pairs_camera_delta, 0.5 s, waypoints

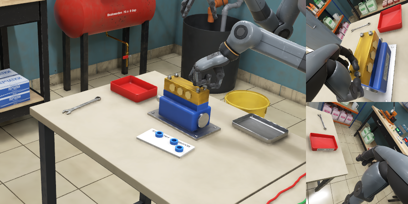R 179 -334 1959, -5 90 43, -100 -6 0, 96, tips 17 -13 122, 29 106 123, 6 107 125, -18 107 121. L 164 -43 1618, -4 90 43, 100 8 -6, 8, tips 16 -29 107, 25 -63 109, 6 -44 70, -13 -40 62. Base. Camera 787, 5 -90 -43

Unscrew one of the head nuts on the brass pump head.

R: position x=+0 y=+0 z=+0 | L: position x=-3 y=-2 z=+3 rotation rx=-2.7 ry=+52.4 rz=+25.1 grip=-6 thumb thumb_x=+1 thumb_y=-4 thumb_z=+0 index index_x=+0 index_y=+3 index_z=+0 middle middle_x=+0 middle_y=+0 middle_z=+5 ring ring_x=+0 ring_y=+0 ring_z=+4 | base forward=+0 left=+0 turn_left=+0.0
